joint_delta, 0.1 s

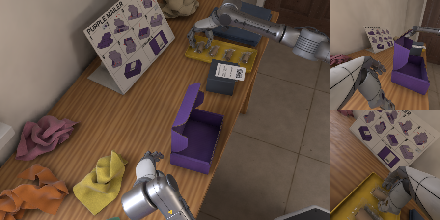R joints 59 47 -33 51 65 -61 -7, 837 -475 808, 0 0 -100, 98 20 0, 43, tips 14 22 134, 25 80 136, 6 83 135, -11 82 131. L joints 40 35 -5 92 84 -87 5, 676 205 863, -29 -51 -81, -78 62 -11, 89, tips 10 2 134, 25 -103 135, 6 -104 135, -12 -104 131. Torso joints 585. Base. Camera 427 696 1832, 29 -57 -77, -90 -44 -1

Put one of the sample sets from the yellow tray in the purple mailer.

R494496500497497509498502t500498500i500501500m500499500r500500500 L500500500500500500500499t500499500i500500500m500500500r500500500 B500500500
